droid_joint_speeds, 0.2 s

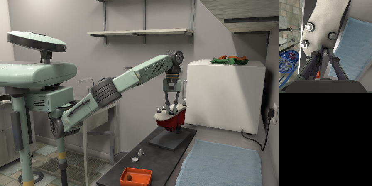R joints 34 123 -78 75 -60 108 140, 733 102 1118, 0 0 -100, 100 0 0, 17. Torso joints 617. Base. Camera 779 -895 1406, -19 96 -21, 98 20 0

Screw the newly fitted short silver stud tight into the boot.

[0.02, 0.05, -0.08, 0.01, 0.07, -0.07, 1.44, 0.90, 0.004, 0.000, 0.000, 0.00]
